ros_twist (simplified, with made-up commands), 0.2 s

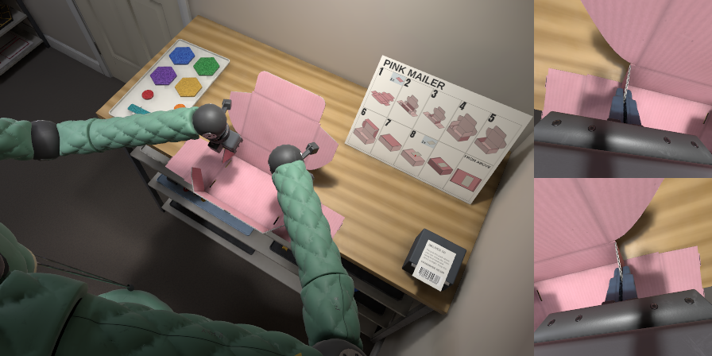R 714 -406 72, 29 -1 -96, -1 -100 1, 2. L 714 -168 72, 29 2 -96, 4 -100 -1, 2. Base. Camera 216 -646 1095, 40 28 -87, 54 -84 -2

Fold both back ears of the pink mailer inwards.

right_twist: {linear: {x: -0.001, y: 0.023, z: -0.002}, angular: {x: -0.27, y: -0.14, z: -0.51}}
right_gripper: {position: 0.000}
left_twist: {linear: {x: 0.000, y: -0.024, z: -0.002}, angular: {x: 0.25, y: -0.06, z: 0.46}}
left_gripper: {position: 0.000}
cmd_vel: {linear: {x: 0.000, y: 0.000}, angular: {z: 0.00}}
